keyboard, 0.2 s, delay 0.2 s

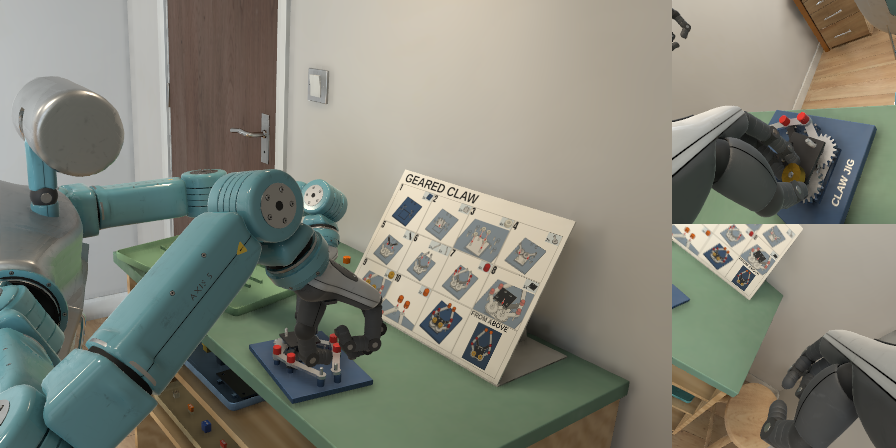R 21 367 654, 0 100 0, 90 0 44, 8, tips 18 30 107, 18 63 108, 6 43 74. L -24 520 1063, 1 100 -1, 3 1 100, 15, tips 17 -30 124, 25 -61 126, 5 -59 124. Base. Camera 574, 1 30 95, 100 -5 0

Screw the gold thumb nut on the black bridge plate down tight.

L> r1 z7 thumb 0 3 0 index -1 -1 0 middle 0 -2 0
